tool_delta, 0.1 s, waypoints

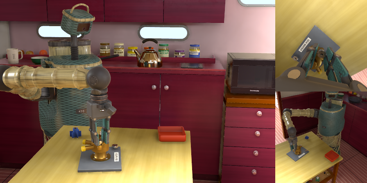R -140 497 1250, 0 100 0, -89 0 -46, 27. Base. Camera 610, 0 24 97, 100 0 0

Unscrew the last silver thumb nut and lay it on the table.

R499500499501501551499 B500500500
